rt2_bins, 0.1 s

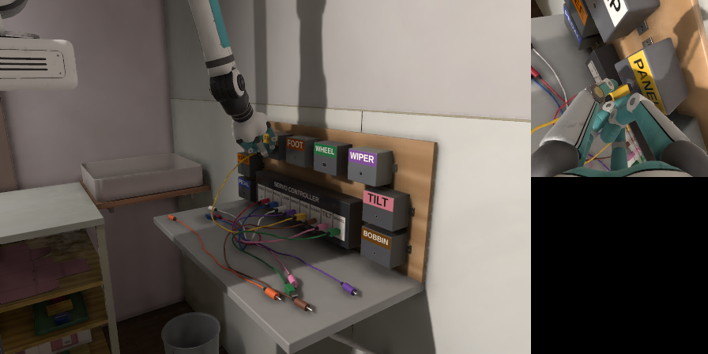R 655 97 229, 59 32 -74, 35 -93 -13, 13, tips 0 -17 152, -20 6 98, 7 13 147, -7 8 144, 10 3 129. Base. Camera 85 -833 415, 51 83 -24, 85 -53 -2

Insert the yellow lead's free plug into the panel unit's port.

0 128 128 128 128 128 128 255 128 128 128 128 128 128 128 128 128 128 128 128 128 128 128 128 128 128
